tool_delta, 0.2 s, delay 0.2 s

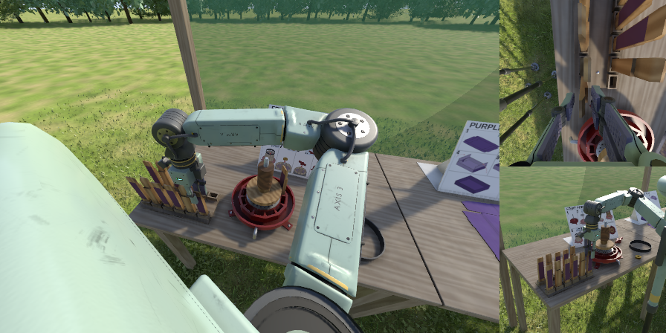R -172 444 328, 0 100 0, 25 0 97, 28. Base. Camera 1353, 0 69 72, 100 0 0

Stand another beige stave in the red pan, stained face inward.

R500500500500500500472
